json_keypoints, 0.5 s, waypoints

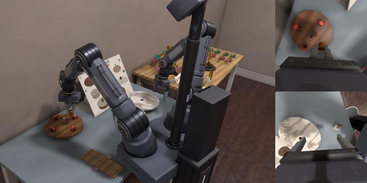R 332 -274 143, 1 7 -100, -96 27 0, 110. L 517 255 126, -1 0 -100, -72 -70 1, 21. Base. Camera -565 805 963, 62 -61 -50, -67 -74 7
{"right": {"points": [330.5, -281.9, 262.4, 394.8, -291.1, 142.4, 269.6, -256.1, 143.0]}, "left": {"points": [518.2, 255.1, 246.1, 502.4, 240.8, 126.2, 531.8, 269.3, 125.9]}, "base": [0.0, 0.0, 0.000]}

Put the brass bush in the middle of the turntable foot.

{"left": {"points": [557.1, 283.6, 235.6, 549.5, 276.9, 115.6, 563.9, 290.9, 115.6]}, "base": [0.0, -0.2, 0.000]}
